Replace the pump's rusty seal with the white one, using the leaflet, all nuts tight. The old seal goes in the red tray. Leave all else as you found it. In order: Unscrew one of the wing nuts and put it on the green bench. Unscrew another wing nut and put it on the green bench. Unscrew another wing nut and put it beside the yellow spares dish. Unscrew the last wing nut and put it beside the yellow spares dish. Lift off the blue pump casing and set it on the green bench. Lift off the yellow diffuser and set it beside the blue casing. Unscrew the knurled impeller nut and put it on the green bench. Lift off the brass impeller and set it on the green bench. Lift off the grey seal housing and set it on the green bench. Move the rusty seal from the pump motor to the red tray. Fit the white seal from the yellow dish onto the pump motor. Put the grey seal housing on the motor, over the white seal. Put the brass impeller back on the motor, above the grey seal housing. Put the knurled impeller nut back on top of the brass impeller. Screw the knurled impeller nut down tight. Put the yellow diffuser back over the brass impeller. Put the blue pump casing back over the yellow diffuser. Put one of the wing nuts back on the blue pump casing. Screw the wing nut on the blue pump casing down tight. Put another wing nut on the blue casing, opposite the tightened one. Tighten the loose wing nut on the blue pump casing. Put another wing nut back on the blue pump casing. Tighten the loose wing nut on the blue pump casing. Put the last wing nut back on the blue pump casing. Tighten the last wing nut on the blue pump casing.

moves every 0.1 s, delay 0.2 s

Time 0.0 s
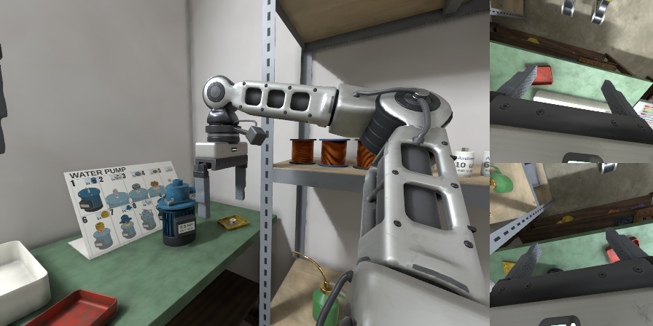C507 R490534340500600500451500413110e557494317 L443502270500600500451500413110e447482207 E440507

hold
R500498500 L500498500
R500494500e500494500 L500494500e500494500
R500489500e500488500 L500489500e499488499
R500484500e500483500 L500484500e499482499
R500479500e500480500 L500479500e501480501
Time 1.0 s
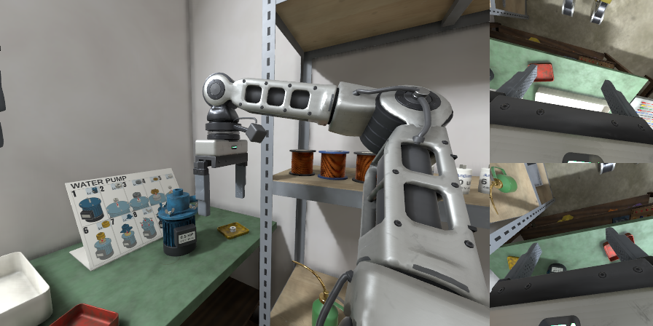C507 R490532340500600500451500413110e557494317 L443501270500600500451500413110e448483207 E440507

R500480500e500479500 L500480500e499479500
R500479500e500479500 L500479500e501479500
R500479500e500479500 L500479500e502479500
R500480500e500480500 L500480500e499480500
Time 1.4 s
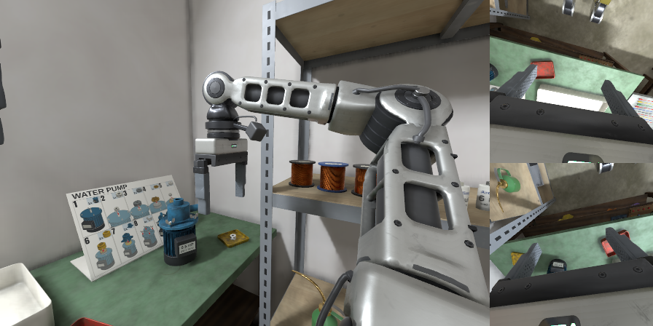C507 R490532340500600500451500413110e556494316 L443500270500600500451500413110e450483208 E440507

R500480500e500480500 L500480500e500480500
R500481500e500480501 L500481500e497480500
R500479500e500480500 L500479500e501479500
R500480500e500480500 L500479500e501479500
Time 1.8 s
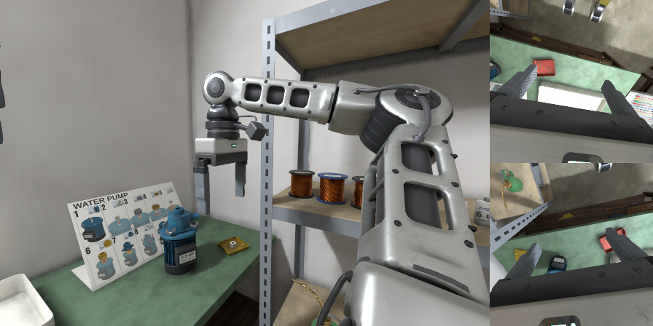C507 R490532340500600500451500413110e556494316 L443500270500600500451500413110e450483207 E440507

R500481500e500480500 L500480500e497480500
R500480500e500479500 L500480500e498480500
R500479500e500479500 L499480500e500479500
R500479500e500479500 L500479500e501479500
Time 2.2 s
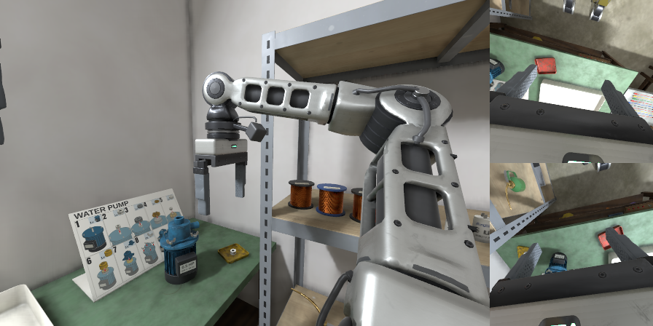C507 R490532340500600500451500413110e556494316 L443501270500600500451500413110e449483207 E440507

R500481500e501480501 L500481500e494481499
R500486500e502482502 L500486500e491480496
R500492500e501488501 L500492500e495487497
Le500495499
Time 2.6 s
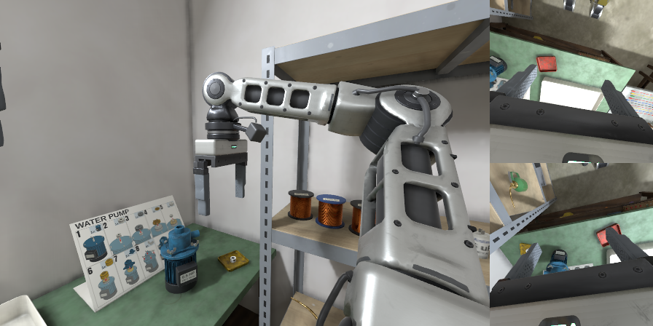C507 R490533340500600500451500413110e556494317 L443501270500600500451500413110e449483207 E440507

hold
hold
hold
R507514503 L486501495501496500500
R515532507 L471504489501490499500
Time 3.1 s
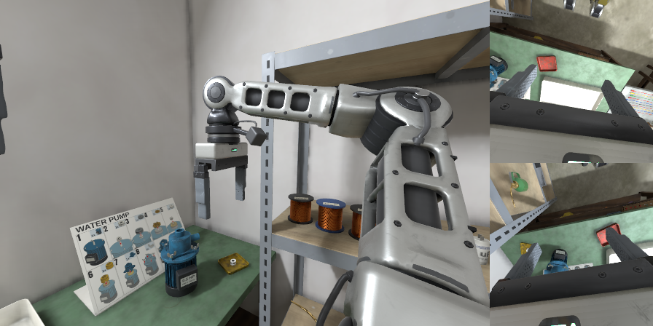C507 R490534340500600500451500413110e557494317 L443502270500600500451500413110e447482206 E440507

R523546510 L457507482502486498500
R527554510e530535508 L449511478503483499500
R530558507e530532500 L446515474503482499500
R532558505e528523491 L447518472502482499500
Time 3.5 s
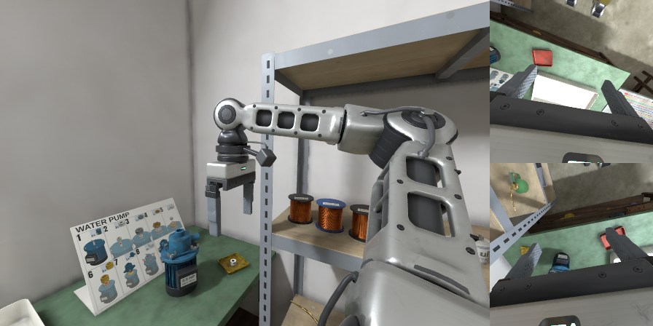C507 R496546343500600500450500413110e564502320 L432504265501600502462502407110e441482200 E440507

R533558503e524513485 L450521470501482499500
R535558501e520504481 L453524469501482499460
R536557497 L455527468502482499460
R538555494 L457529467502483499460e485510467
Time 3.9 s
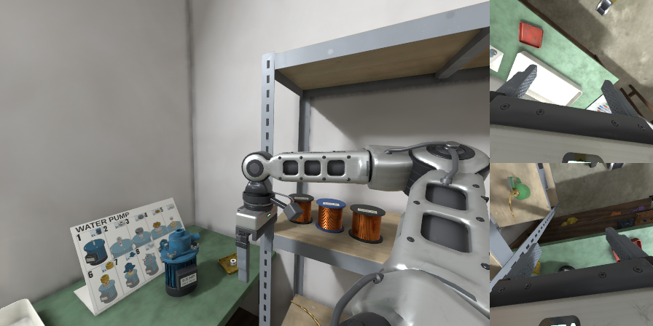C507 R510572346500600500451500413110e576513317 L410512253502600506489506401110e430484187 E440507

R539553491 L460532465501483500460e488510468
R540552487 L464534464500483500460e485515467
R541550483 L466536462500482500489e482521465
R542548479 L469537461500482500500e482526463
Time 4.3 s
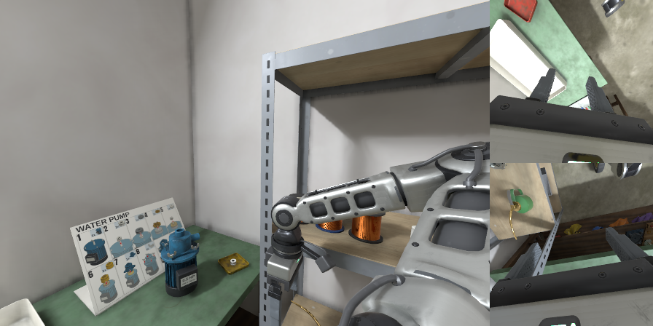C507 R526596343500600500451500413110e582512309 L391525239501600509515508401038e423489172 E440507

R544545474 L473539460500482500500e485529463
R544541470 L476540460500483500500e489530463
R544537466 L480541459500483500500e491533462
R542533464 L484541458500482501500e496532462
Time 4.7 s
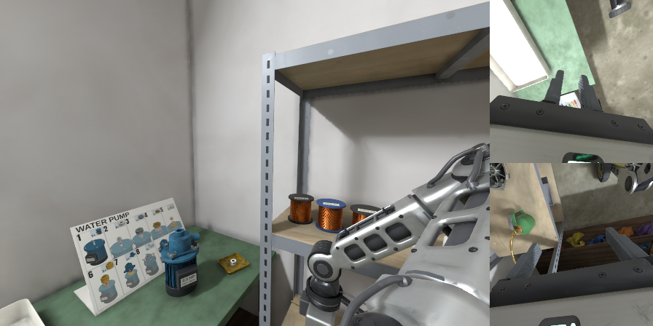C507 R544617335500600500451500413110e585511304 L378541222499600509541509409027e416499156 E440507

R534525469 L488542456500482501500e501534461
R525516476 L492542455500482501500e505535462
R513507487e502501497 L495543455499482501500e508537463
R504502496e499499501 L499540457499483501500e511536466
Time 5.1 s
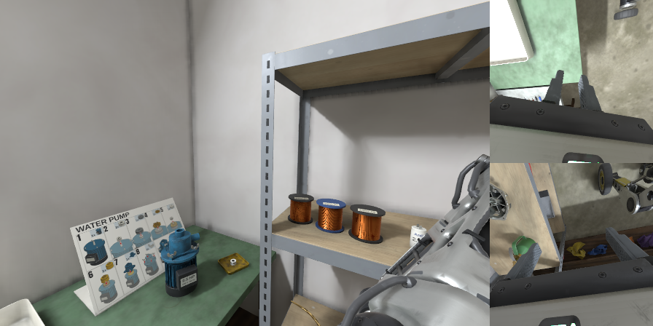C507 R561631321500600500451500413110e587512301 L371559203496600509563509423027e414514140 E440507

L501531466499486501500
L502521476499490501500
L502511488499495501500
R500500500
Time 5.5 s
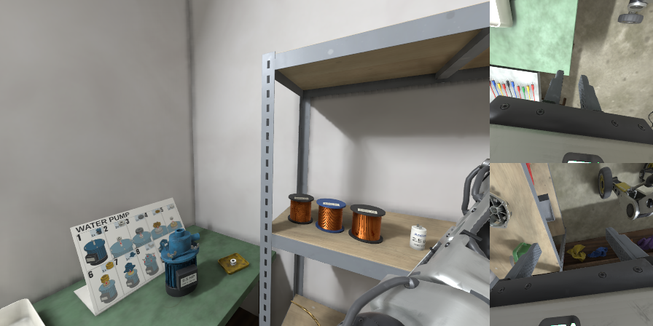C507 R564633317500600500451500413110e588512300 L370576185493600507580510441027e419529125 E440507

L500500500
L500499500500500500500
E501500
L500500500 E513504
E535511
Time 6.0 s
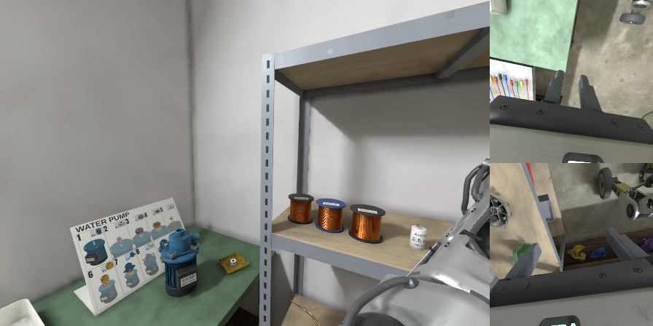C507 R564633317500600500451500413110e587512300 L370579182491599506583510445027e420531123 E440507

E564521
E594531
E621540
E642546
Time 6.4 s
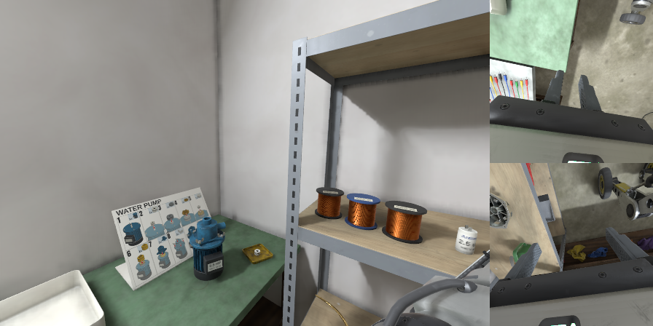C510 R579632305500600500437500423110e599511285 L366577205493599507572510432027e405529138 E450510

E657551
E664553
E664553
E656551
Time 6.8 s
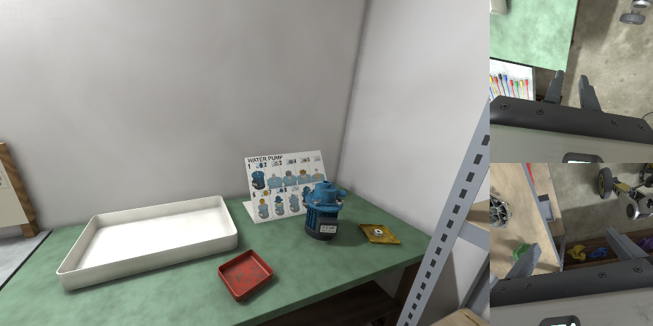C522 R613626246500600500404500473110e618505217 L381572286498599510520510403027e374524209 E485522

E641546
E620539
E593530
E561519
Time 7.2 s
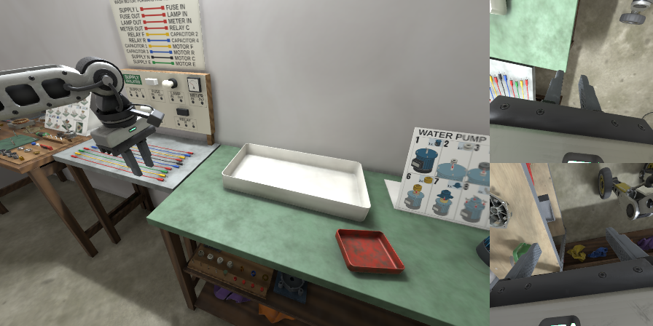C534 R604620173500600500408500538110e590499148 L446566349505599509455510411027e393518292 E523534

hold
hold
hold
hold
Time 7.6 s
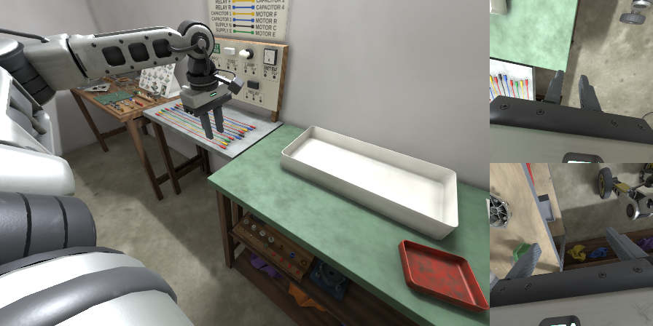C539 R587618149500600500421500561110e567497128 L481563360507599508433510426027e415516319 E539539

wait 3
B500500498
B500500492
B500500484
B500500476
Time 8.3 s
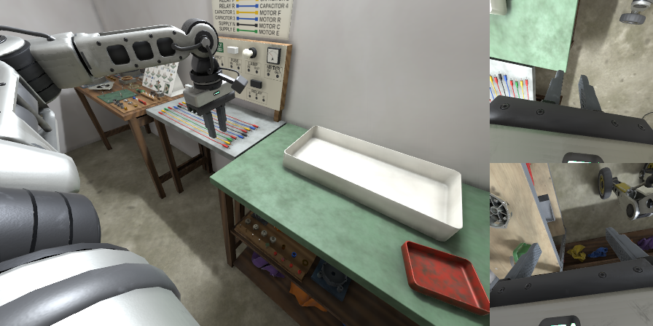C539 R587618148500600500421500562110e566497128 L482563360507599508433510427027e416516320 E539539

R500500499 L501500500 B500500467
B500500459
B500500452
B500500446
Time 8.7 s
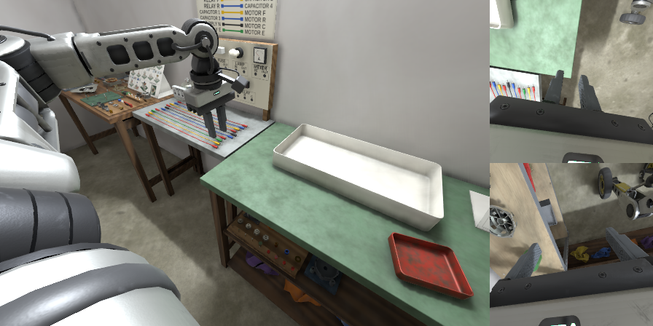C539 R587618148500600500421500562110e566497128 L482563360507599508433510427027e416516320 E539539

R499500500 L501500500 B500500439
B500500434
B500500429
B500500425
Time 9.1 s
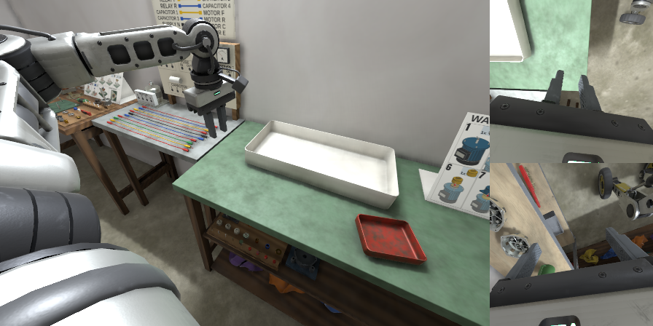C539 R587618148500600500421500562110e566497128 L483563360507599507433510427027e417515320 E539539

R500500499 B500500421
B500500419
B500500418
B500500418
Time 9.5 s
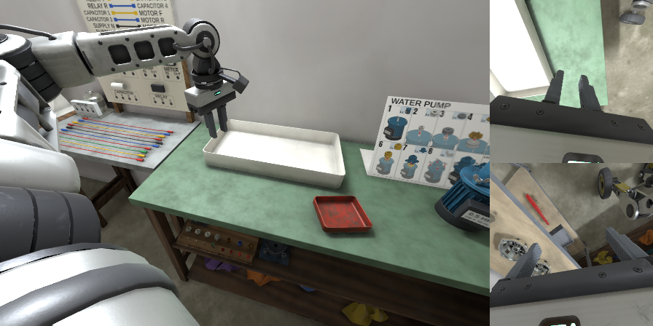C539 R586618148500600500421500562110e566497128 L483563360507599507433510427027e417515320 E539539

B500500418
B500500418
B500500420
B500500424
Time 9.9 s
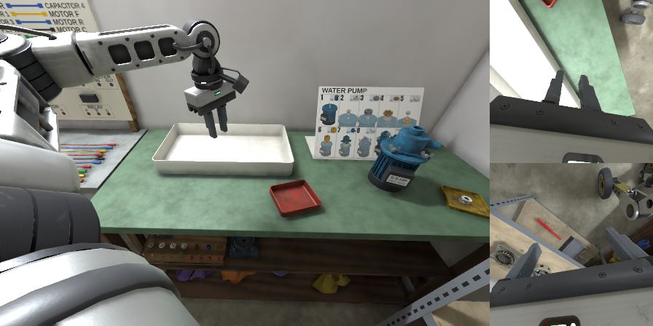C539 R586618148500600500421500562110e566496128 L483563360507599507433510427027e417515320 E539539

B500500428
B500500432
B500500437
B500500444
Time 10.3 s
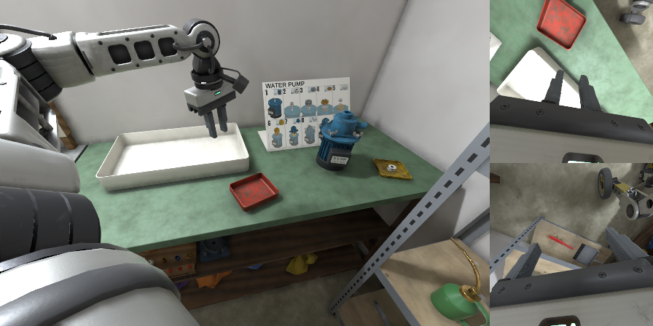C539 R586618148500600500421500562110e566496128 L483563360507599507433510427027e417515320 E539539

R500500501 B500500450
B500500457
L499500500 B500500465
R501500500 B500500473
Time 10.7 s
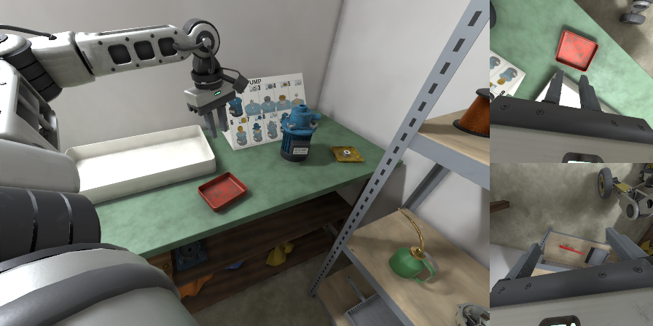C539 R586618148500600500421500562110e566497128 L483563360507599507433510427027e417515320 E539539

B500500481
B500500490
R500500501 L499500500 B502500497
B510500501
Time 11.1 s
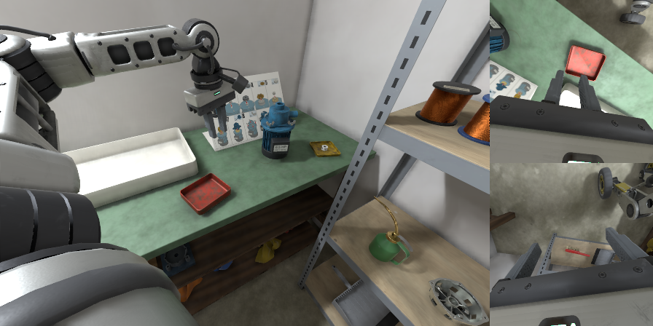C539 R587618148500600500421500562110e566497128 L482563360507599508433510427027e416515320 E539539

B522500503
B535500505
B546500506
B554500507
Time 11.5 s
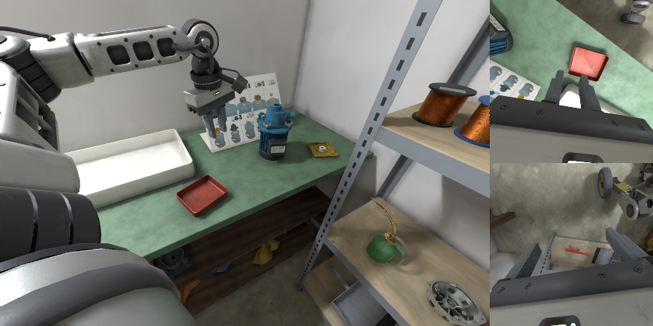C539 R587618149500600500421500562110e567497129 L482563361507599508433511427027e417516321 E539539

B560501508
B563501508
B564501508
B563500509
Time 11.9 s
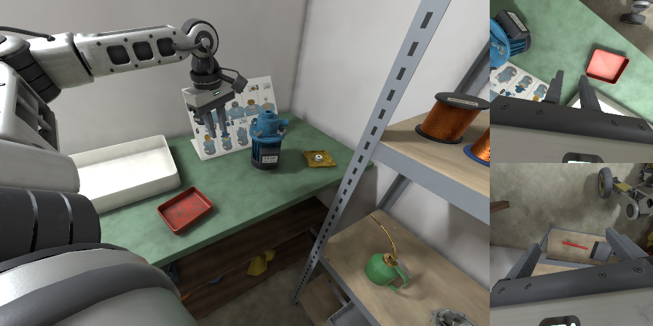C539 R587618149500600500421500562110e566497128 L482563361507599508433510427027e416516320 E539539

B559500508
B553500507
B545501506
B534500505
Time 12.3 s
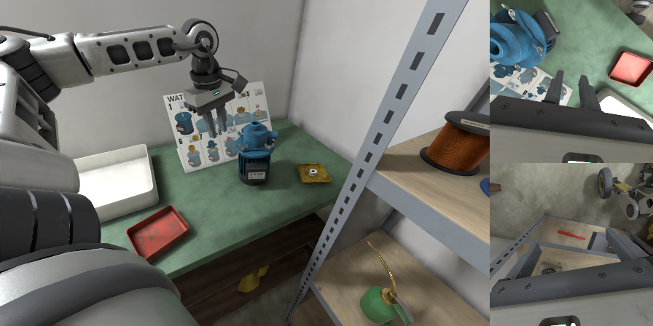C539 R587618148500600500421500562110e566497128 L482563360507599507433510427027e416516320 E539539

B522500503
B510500501
hold
hold
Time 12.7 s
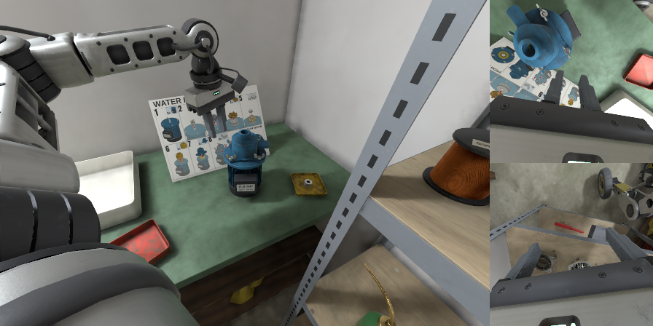C539 R587618148500600500421500562110e566497128 L482564360507600507433510427027e416515320 E539539

hold
hold
L501509502
L501518502e502508503
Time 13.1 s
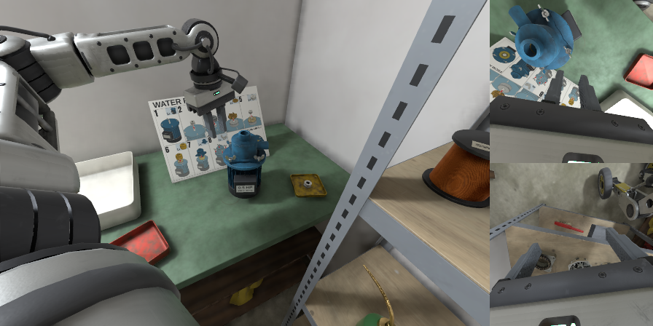C539 R587618148500600500421500562110e566497128 L482563360507599508433510427027e416516320 E539539

L501524503
L501526504
L501529502
L500531501
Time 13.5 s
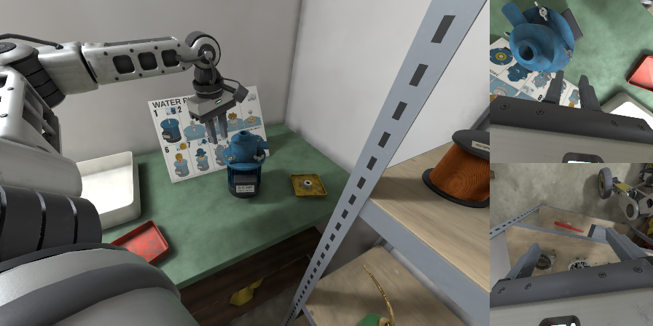C539 R587618148500600500421500562110e566497128 L483570361507599507433510427027e417518321 E539539

L500527500
L499519498499500501500
L495508490496500504500
L492501482493500506500
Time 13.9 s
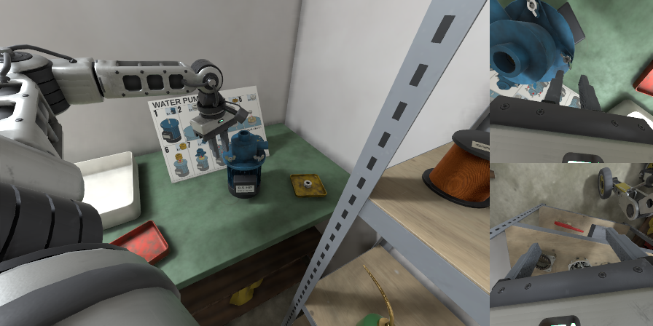C539 R587618148500600500421500562110e566497128 L483582362507599507433510427027e417521322 E539539

L502498480495500505500
L515498482
L523499486501501499500
L523500491503501496500
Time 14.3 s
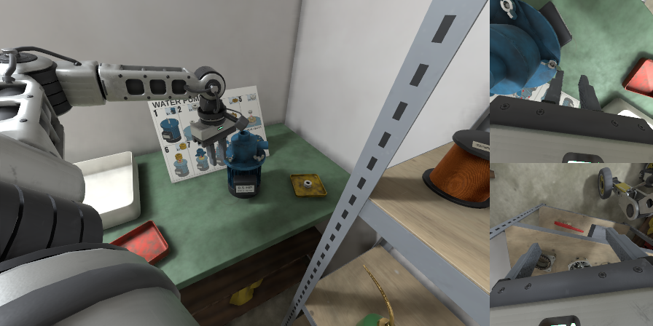C539 R587618148500600500421500562110e567497128 L482585356500600501433501426027e418521322 E539539

L517501506506500493500
L511501519508500491500
L499501522506500494500
L488500518
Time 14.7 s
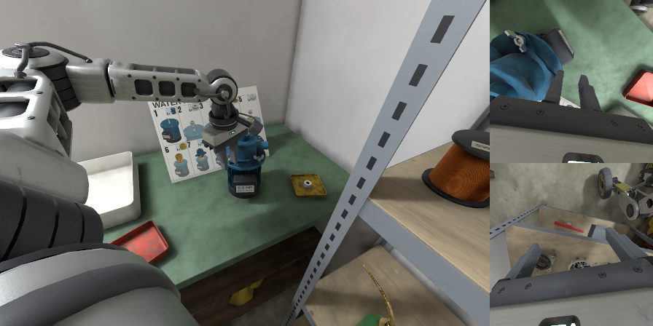C539 R587618149500600500421500562110e566497128 L490585354505600505433507427026e421520324 E539539

L479500514499500501500
L476500510497499503500
L480499495494500506500
L487498481492500509500
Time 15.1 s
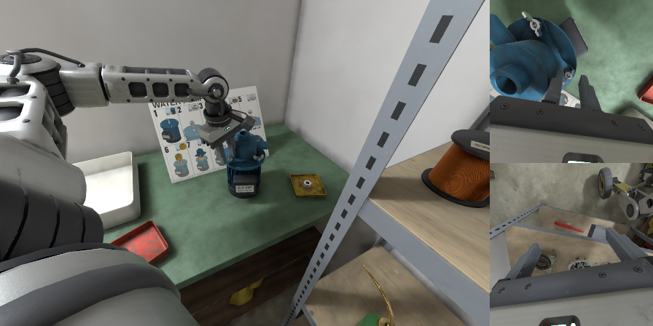C539 R587618149500600500421500562110e566497128 L486585361509599510433514427027e418522322 E539539

L501498477493500507500
L515499482498500502500
L522500487501500498500
L522500491503500496500
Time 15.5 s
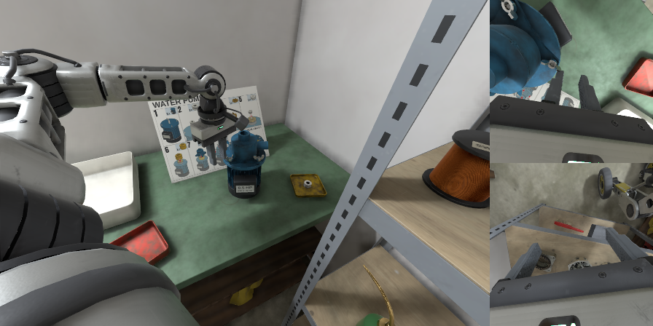C539 R587618148500600500421500562110e567497128 L482584356500600500433500426027e418521322 E539539

L518501506507500494500
L511502519509501492500
L499501521506500494500
L487500518
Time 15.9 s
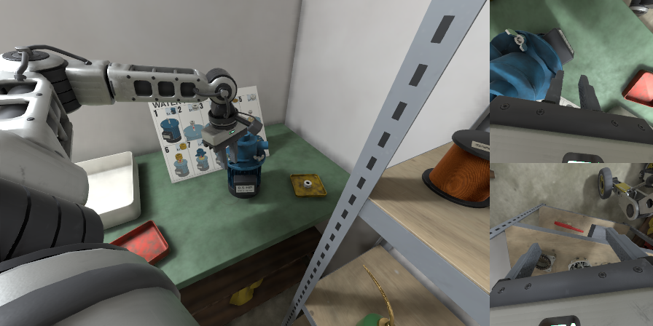C539 R587618149500600500421500562110e566497128 L490584354505600506433507426026e421521324 E539539

L480500514499500501500
L476500510497500503500
L479499495493500507500
L486498481491500509500
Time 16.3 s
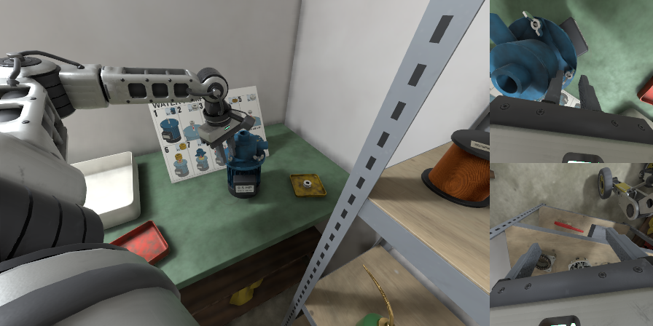C539 R587618149500600500421500562110e566497128 L487584361510599510433514427027e417522322 E539539

L501498477494500507500e507494504
L516499481498500502500e511491506
L523500486501500499500
L522500492503500497500
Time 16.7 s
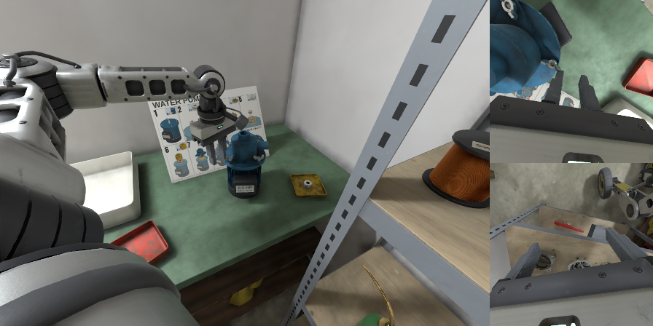C539 R587618148500600500421500562110e567497128 L482584356500600500433501426027e418522322 E539539

L517501506507500494500
L511502519509500491500
L499501521
L488500518
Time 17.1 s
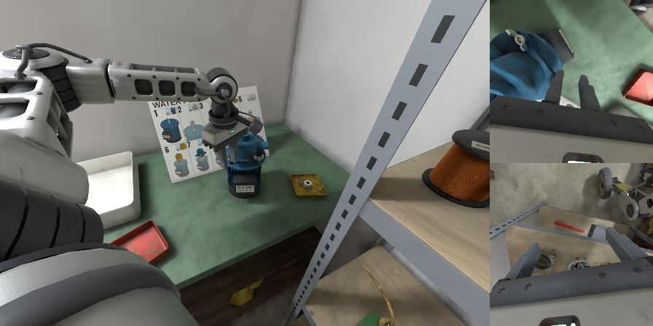C539 R587618149500600500421500562110e566497128 L490584354504600506433507426026e421520324 E539539

L480499515499500501500
L476500511497500503500
L479499495494500506500
L486498481492500509500
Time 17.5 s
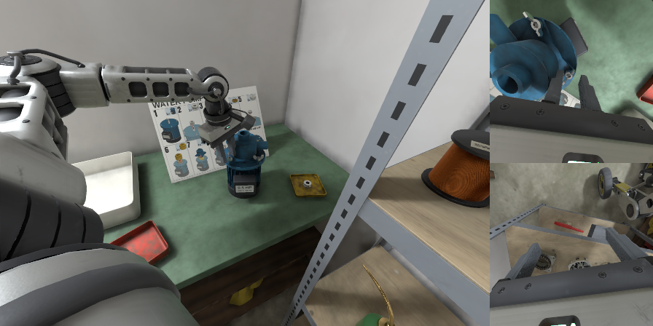C539 R587618149500600500421500562110e566497128 L487584361509599510433513427027e418522323 E539539

L501498477494500507500
L516499481498500502500
L523500486501500499500
L522501492503500496500e508494504
